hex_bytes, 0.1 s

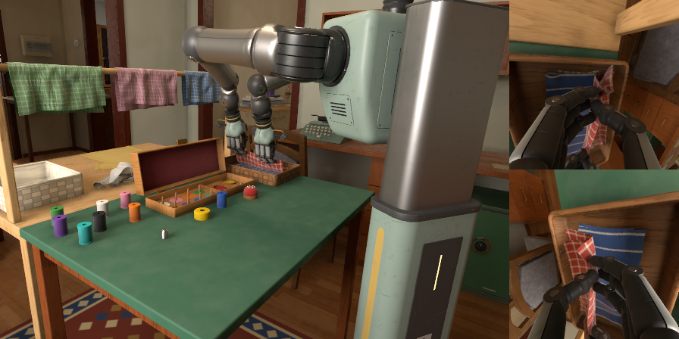R 74 317 1296, 21 93 30, -52 37 -77, 0, tips 0 -4 143, 23 3 145, 0 12 147, -23 3 144. L -42 308 1384, 22 92 32, 52 -39 76, 0, tips 0 5 143, 23 -3 144, 0 -11 147, -23 -3 144. Base. Camera 389, 1 27 96, 100 -4 0

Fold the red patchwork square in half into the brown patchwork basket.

80481E8007D68057FEFF08008008008008008008008008008008008008007DD7FF81C7FC7FEFFF800800800800800800800800800800800800800800800
